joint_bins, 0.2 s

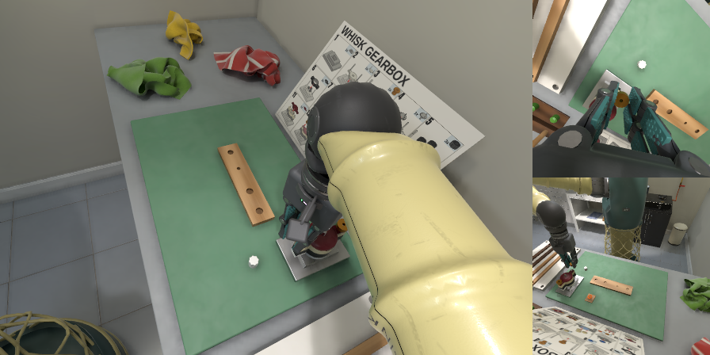R joints 117 55 62 108 103 80 -130, 712 -300 959, 0 0 -100, 3 100 0, 20. Torso joints 587. Base. Camera 498 -362 1361, 49 35 -80, 70 -71 12

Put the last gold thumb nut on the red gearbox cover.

126 129 129 125 126 128 87 33 128 128 128 128
